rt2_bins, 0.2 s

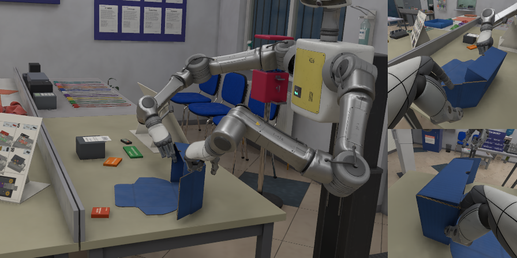R 585 -119 98, -41 4 -91, 7 100 1, 0, tips 17 41 133, 17 60 135, 7 49 67, -12 47 60. L 573 243 185, -34 -47 -81, -79 61 -2, 27, tips 14 -20 134, 16 -81 135, 6 -47 80, -11 -43 72. Base. Camera 983 1581 667, -26 -93 -25, -97 25 5

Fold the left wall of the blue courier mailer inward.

0 128 128 128 128 128 128 255 129 131 126 130 124 126 128 128 128 128 128 128 128 128 128 128 128 128 189 128 128 128 128 128 128 128 128 128 128 128 128 128 128 128
